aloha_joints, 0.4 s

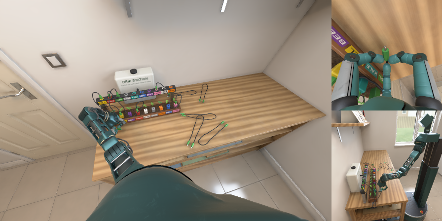R joints -32 44 63 -41 -104 -99, 559 215 39, 0 0 -100, -50 87 0, 10, tips 0 -15 137, 11 6 135, -11 6 133. Torso joints 638. Base. Camera 105 -18 708, 62 -15 -77, -24 -97 0
[-0.556, 0.761, 1.097, -0.720, -1.808, -1.730, 0.07, 0.000, -0.015, 0.137, 0.011, 0.006, 0.135, -0.011, 0.006, 0.133, 0.638, 0.000, 0.000, 0.000]

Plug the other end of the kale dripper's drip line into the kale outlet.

[-0.690, 0.722, 1.321, -0.713, -1.795, -1.699, 0.00, 0.000, -0.009, 0.132, 0.004, 0.002, 0.131, -0.012, 0.006, 0.133, 0.638, 0.000, 0.000, 0.000]
